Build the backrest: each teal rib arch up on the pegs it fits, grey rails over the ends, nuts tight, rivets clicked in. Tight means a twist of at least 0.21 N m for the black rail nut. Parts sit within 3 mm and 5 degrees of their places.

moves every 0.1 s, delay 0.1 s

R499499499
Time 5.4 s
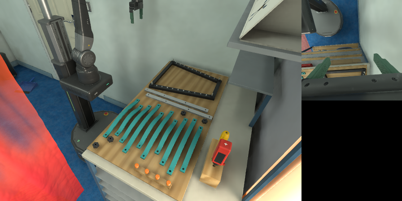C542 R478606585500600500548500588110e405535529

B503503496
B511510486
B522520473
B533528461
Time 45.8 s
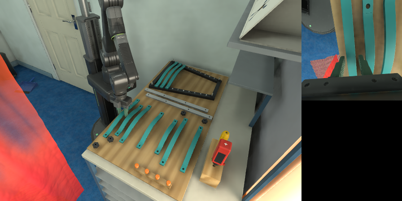C542 R464681419500600500587500451034e457545470

hold
R499499501500500500466
hold
hold
hold
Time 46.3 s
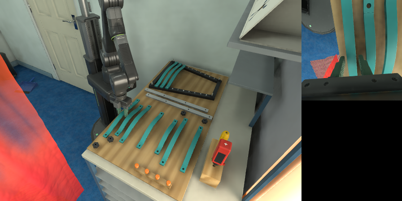C542 R464681419500600500587500451022e457545470

hold
hold
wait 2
R500485501
R501470502
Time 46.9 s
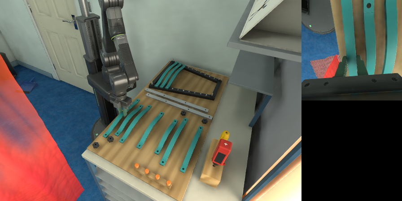C542 R464680419500600500587500451021e456544472

R506458508
R513457515
R525471526
R535488536
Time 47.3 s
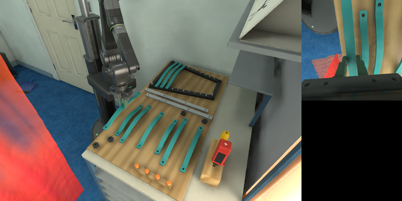C542 R468663423500600500587500451021e452538487

R540498540
R540499541
R540500541
R540500541
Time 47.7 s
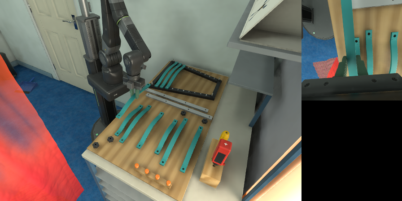C542 R485662439500600500587500451021e454537496

R540501541
R540500541
R540500540
R540500540
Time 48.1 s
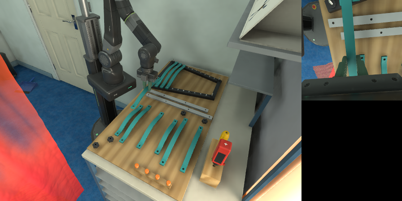C542 R502662456500600500587500451021e458536502

R540500540
R540500541
R540501541
R540501541
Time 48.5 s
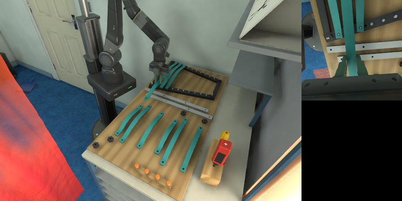C542 R520662473500600500587500451021e465538507

R540500540
R540500540
R540500540
R540500540
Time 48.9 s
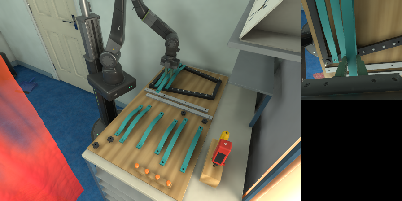C542 R537662490500600500587500451021e474541513

R541500540
R539503539
R532513532
R523522523
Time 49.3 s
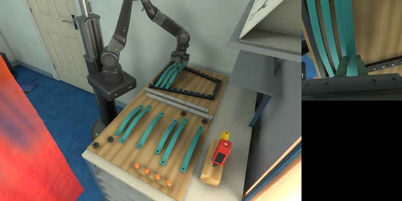C542 R554663507500600500587500451021e486546519

R512524512
R503520504
R499511500
R498503499
